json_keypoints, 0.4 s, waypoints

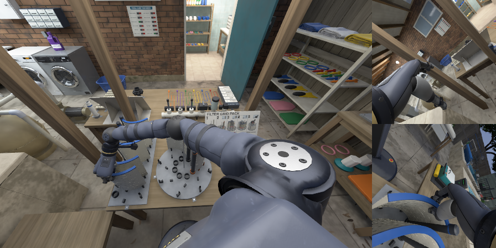R 533 74 969, 18 18 -97, -73 69 0, 4, tips 16 36 124, 25 56 126, 6 55 125, -10 42 56, -22 41 52. L 750 289 1282, 50 -4 -87, -75 49 -45, 96, tips 15 12 123, 21 -106 124, 4 -106 125, -13 -107 122, -28 -104 102. Base. Head -40 46. Camera 112 -51 1591, 53 -45 -72, -64 -77 0
{"right": {"points": [512.2, 51.9, 1084.9, 542.2, 65.7, 968.9, 524.4, 82.4, 968.9], "thumb": [15.9, 36.3, 124.1], "index": [24.6, 56.2, 126.0], "middle": [6.4, 55.2, 125.1], "ring": [-10.3, 41.9, 56.2], "little": [-21.7, 41.0, 51.6]}, "left": {"points": [690.3, 294.2, 1385.7, 706.6, 317.3, 1255.4, 793.2, 260.6, 1307.9], "thumb": [15.0, 12.0, 123.1], "index": [21.1, -105.7, 124.2], "middle": [4.0, -106.2, 125.3], "ring": [-12.6, -106.9, 121.5], "little": [-28.2, -104.4, 102.2]}, "base": [0.0, 0.0, 0.000], "head": [-0.699, 0.803]}

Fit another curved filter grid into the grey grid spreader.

{"right": {"points": [511.9, 51.8, 1154.3, 540.6, 67.2, 1038.4, 526.1, 81.0, 1038.3], "thumb": [25.1, 89.6, 83.4], "index": [15.9, 24.4, 107.7], "middle": [3.7, 27.2, 105.9], "ring": [-10.1, 41.8, 56.4], "little": [-21.6, 41.9, 50.8]}, "left": {"points": [690.0, 294.0, 1386.0, 706.4, 317.1, 1255.7, 793.0, 260.5, 1308.2]}}
